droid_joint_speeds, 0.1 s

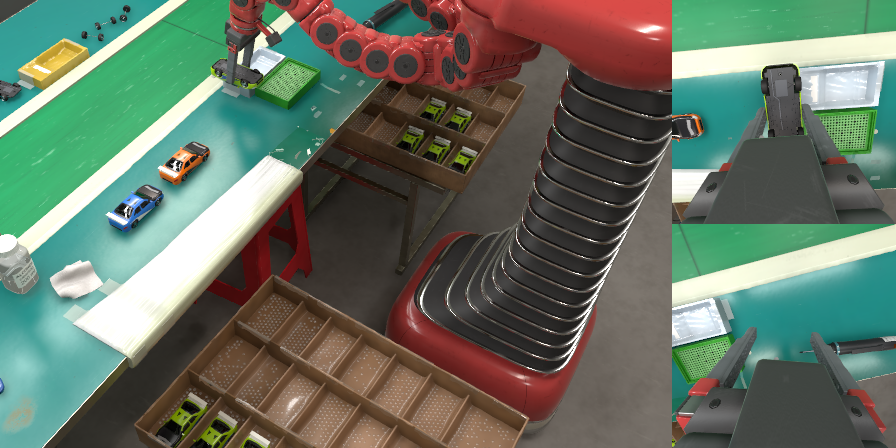R joints -59 26 37 11 12 -39 12, 673 -122 874, 16 -7 -98, -32 -95 2, 80. L joints -39 22 32 13 28 -39 -3, 698 180 835, 20 1 -98, 1 -100 0, 51. Torso joints 544. Camera -218 1321 1945, 32 -58 -75, -86 -52 3

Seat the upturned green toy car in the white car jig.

[-0.02, 0.00, 0.01, 0.00, 0.01, 0.01, 0.00, 0.00, -0.03, 0.11, -0.10, -0.14, -0.18, 0.07, -1.53, 0.49, 0.007]
